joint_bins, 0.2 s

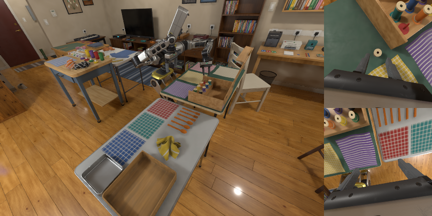R joints 156 77 -117 120 -58 115 -137, 282 -336 282, 0 0 -100, 6 -100 0, 110. L joints 90 50 -95 127 69 -61 39, 413 89 83, 36 -35 -87, -69 -72 0, 46. Torso joints 293. Base. Camera 899 -1178 728, -52 57 -63, 78 63 -7

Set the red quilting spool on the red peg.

128 128 128 128 128 128 128 255 116 122 123 120 112 135 131 106 128 128 128 128
